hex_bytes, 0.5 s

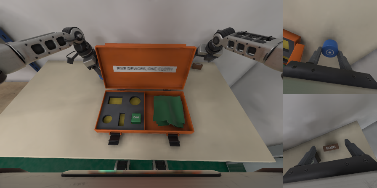R 370 397 558, 10 87 49, 98 0 -20, 94. L -223 404 452, 25 97 6, -24 0 97, 52. Base. Head 0 54. Camera 468, 0 81 59, 100 0 0

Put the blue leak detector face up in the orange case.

8008028168008008002548078047E77FF8017E39E4800800800800800
